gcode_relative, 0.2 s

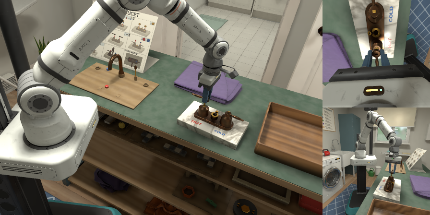R 589 277 124, 1 0 -100, -43 -90 0, 23. Base. Camera 461 -622 753, -5 79 -61, 99 10 6

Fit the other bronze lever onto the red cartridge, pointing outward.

G91 G1 X-2.0 Y-2.1 Z-8.3 A0.0 B0.0 C0.0 S0.1
